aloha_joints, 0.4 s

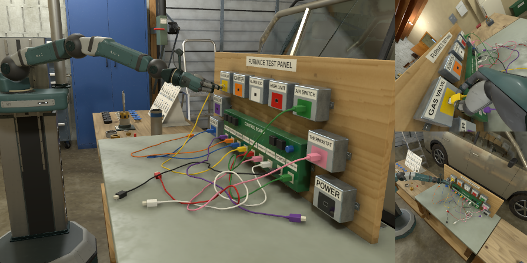R joints -54 68 42 0 96, 560 751 249, -4 98 -21, 96 -3 -29, 3, tips 10 34 123, 19 60 126, 6 45 62. Torso joints 658. Base. Camera 1751 290 395, -92 30 -24, 31 95 0
[-0.949, 1.184, 0.727, 0.003, 1.682, 0.04, 0.010, 0.034, 0.123, 0.019, 0.060, 0.126, 0.006, 0.045, 0.062, 0.658, 0.000, 0.000, 0.000]

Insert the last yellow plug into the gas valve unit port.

[-0.959, 1.180, 0.734, -0.006, 1.685, 0.00, 0.018, 0.052, 0.117, 0.020, 0.039, 0.118, 0.006, 0.045, 0.062, 0.658, 0.000, 0.000, 0.000]
